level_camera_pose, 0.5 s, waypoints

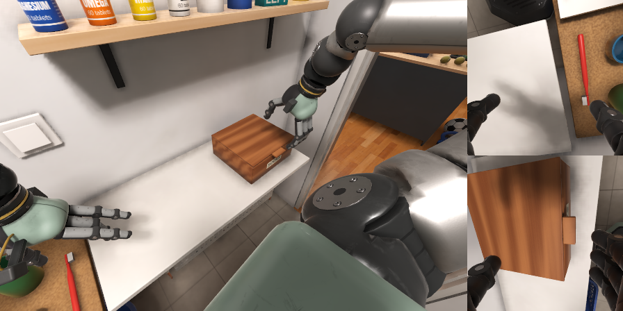R 144 339 476, -23 94 26, 63 35 -70, 99, tips 0 -59 145, 23 58 147, 0 58 146, -23 58 146. L -317 394 150, 4 100 2, -92 4 -39, 100, tips 0 60 145, 23 -103 129, 0 -58 147, -23 -102 129. Base. Camera 1366, 0 69 72, 100 0 0
R536585369477594526563535430099t500500500i500500500m500500500r500500500 L421599287504600502408504461100t500500500i500500500m500500500r500500500 B500500500

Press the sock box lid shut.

R536584369477594526563534430100t500499500r500501500 L421599287504600502408505461100i500499499m500499500
